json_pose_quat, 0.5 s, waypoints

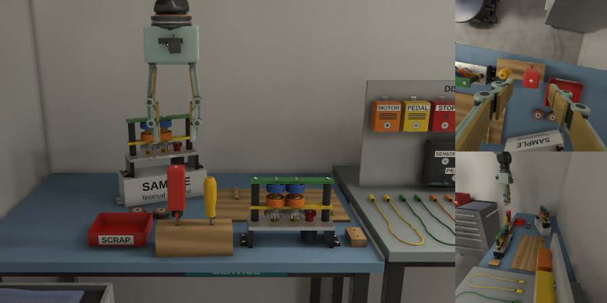R 779 415 285, 0 0 -100, 45 89 0, 70. Camera -236 840 563, 84 -47 -29, -49 -87 0
{"arm": {"position": [0.779, 0.415, 0.285], "rotation": [0.000, 0.234, 0.972, 0.001], "gripper": 0.070}}

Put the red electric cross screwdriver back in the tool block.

{"done": true}
